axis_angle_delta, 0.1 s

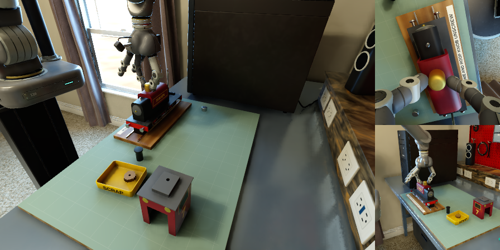R 466 214 191, 0 0 -100, -98 18 0, 27, tips 0 -26 176, 30 125 157, 0 24 178, -30 124 157. Base. Camera 938 -273 456, -44 71 -55, 84 54 2

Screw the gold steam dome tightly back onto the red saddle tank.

position: 0.0 0.0 0.0; rotation: 0.00 0.00 -1.00 4.5; gripper: 1.0; thumb: 0.0 0.3 -0.1; index: 0.0 -0.1 0.1; middle: 0.0 -0.4 -0.1; ring: 0.0 -0.1 0.1
base: 0.0 0.0 0.0
